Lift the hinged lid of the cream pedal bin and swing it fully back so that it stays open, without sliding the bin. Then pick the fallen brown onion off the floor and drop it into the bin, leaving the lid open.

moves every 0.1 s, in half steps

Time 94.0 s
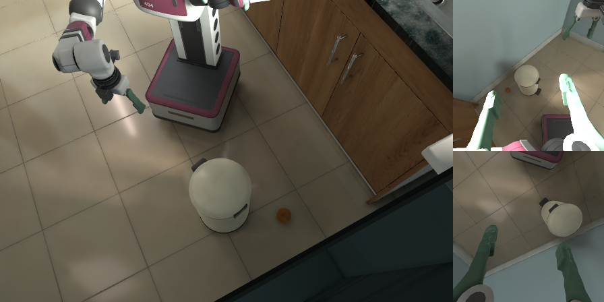C567 R417706375500600500595500469100e395669428 L492671431482564425402487513100e548658442

L500500500500500500460
L491510489503502497460
L478526471507506496460
L467542452512510495500
L458558439515514493500e488530452
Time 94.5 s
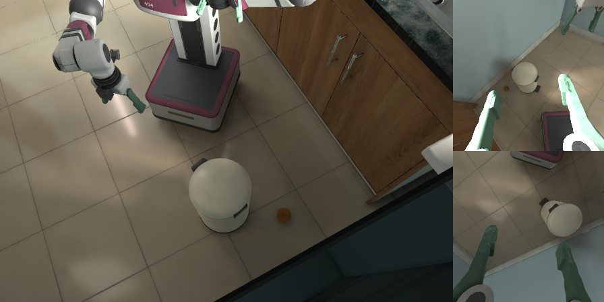C567 R417706375500600500595500469100e396669428 L486678423480570431402489518094e545660434

L457568434516514494460e515538503
L462572438515516495460e512544492
L464574439510518497460e498556467
L464580439509518498460
L465586443506518500460
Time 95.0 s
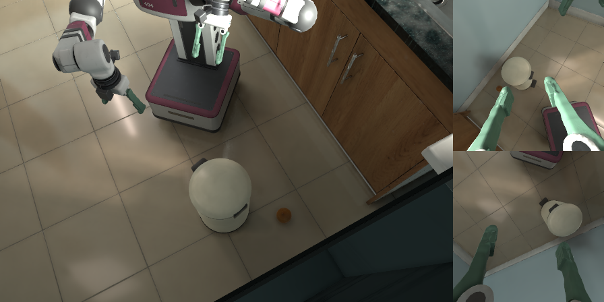C567 R417706375500600500595500469100e395669428 L477697407474578443405491530055e545676426

L469588448504518502460
L472590458500516503460
L473594462498516504463
L474598467495516504500
L477600473493514504500
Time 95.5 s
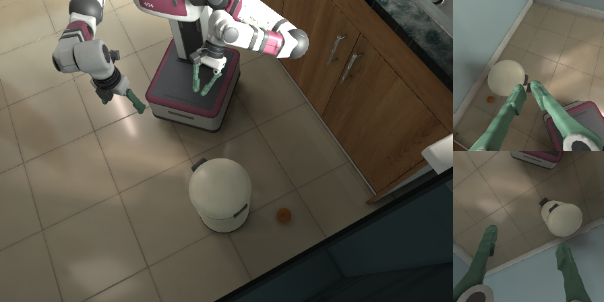C567 R417706375500600500595500469100e395669428 L469723395464578448411488544010e544703424

L477600483488512505500
L477600488485510505500
L478602493485510505500
L477602498483508504500
L479602503481506503500
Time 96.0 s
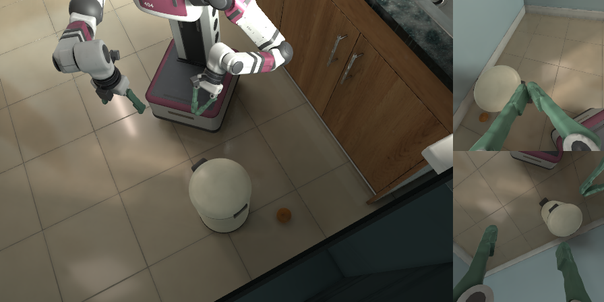C567 R417706375500600500595500469100e395669428 L462754392454568442417490555000e538737444

L480600507481504503500
L479594510482502500500
L479588513483498499500
L484572512486498499500
L488552510490498498500
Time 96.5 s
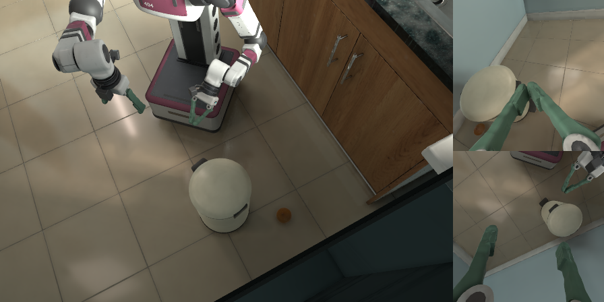C567 R417706375500600500595500469100e396669428 L457775395454559434417498556000e518757477

L492530507493498498500
L497512503
L500502500
hold
hold
R500504500 L500504500
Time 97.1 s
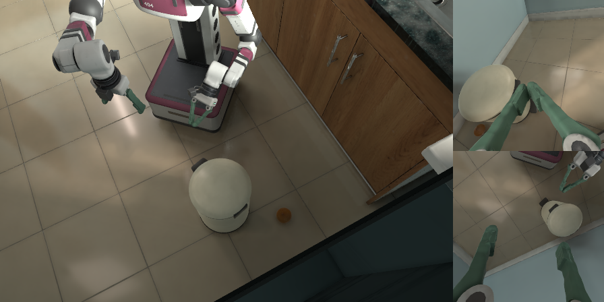C567 R417706375500600500595500469100e395669428 L456779395455557431417500555000e513759483

R500514500e500516500 L500516500e502514499
R500530500e500530500 L500530500e503532497
R500542500e499546498 L500542500e502542499
R500550500e496560495 L500550500e497544503
R498554501e496562495 L498552501e495542504
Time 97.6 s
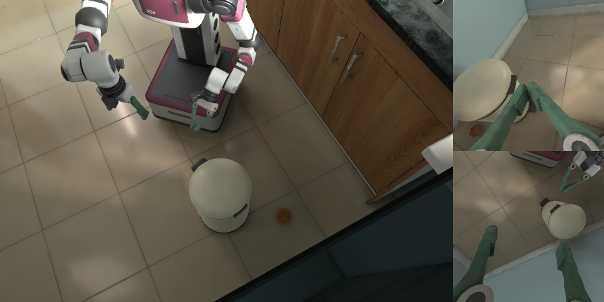C567 R417717375500600500595500469100e395679428 L456790395455557432417500555000e513767483

R500546500e499548498 L500544500e498542501
R500538500e500538500 L500540500e502540499
R501538502e500540500 L500540500e502540499
R498540501e500542500 L500540500e502540499
R498540501e500540500 L500540500e502540499
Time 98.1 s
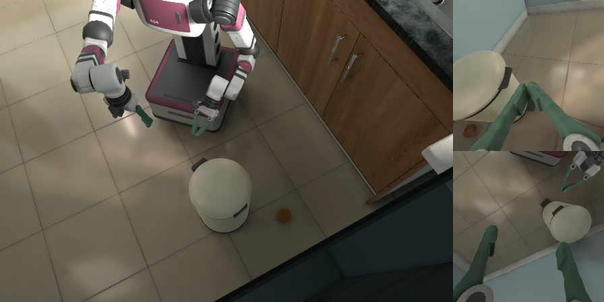C567 R417729375500600500595500469100e395691428 L456802395455557432417500555000e513778483

R500538500e500538500 L500540500e502540499
R500534500e501532502 L500534500e503540497
R500524500e505514506 L500524500e508536493
R500510500
hold
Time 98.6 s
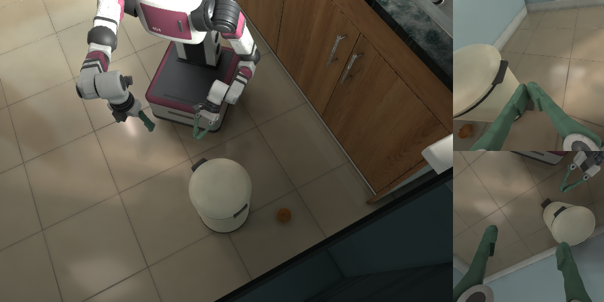C567 R417735375500600500595500469100e396698429 L456808395455557431417500555000e514788482

hold
hold
R500502500
L500504500
L501524489
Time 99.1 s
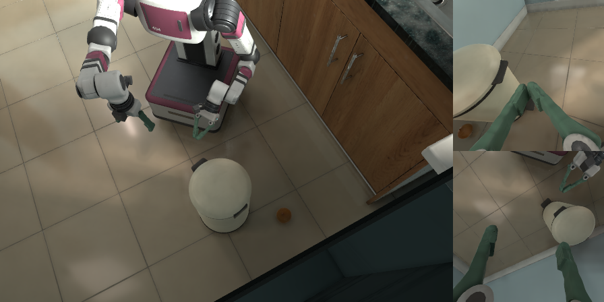C567 R417735375500600500595500469100e395698428 L456809395455557432417500555000e513787483

L502544472
L503554455
L504558444
L505556435500500500500
L505548432
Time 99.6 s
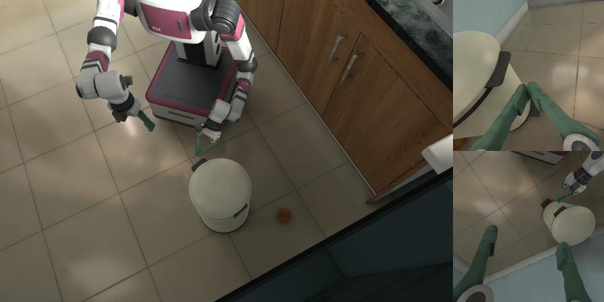C567 R417735375500600500595500469100e395698428 L457824380454557432417499555000e510789473

L503536439
L504522452
L503498473
L501476492
L500460497
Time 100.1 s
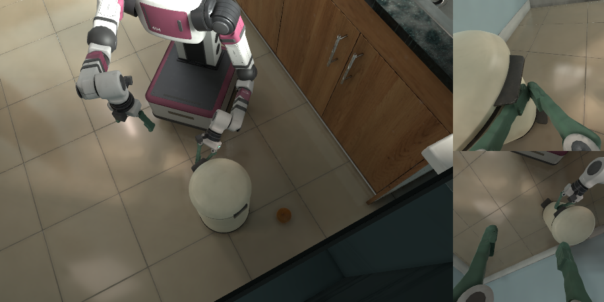C567 R417735375500600500595500469100e395698428 L457824372455557432417500555000e510789463

L502450499
L505436493502498499500
L510420487503496497500
L514408480509492495500
L516404476512486492500
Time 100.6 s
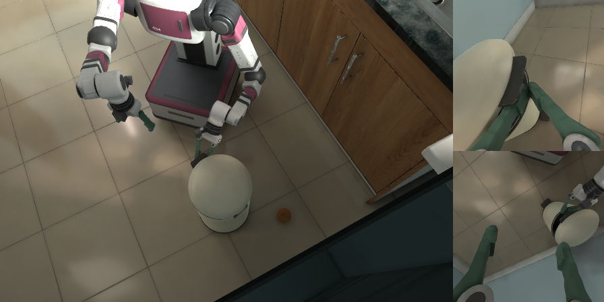C567 R417735375500600500595500469100e395698428 L460806370458561432415500552000e518784455

L518402472516482491500
L521404469519480492500
L526408462521478490500
R500500500 L532412457521478490500
L539416451521478490500
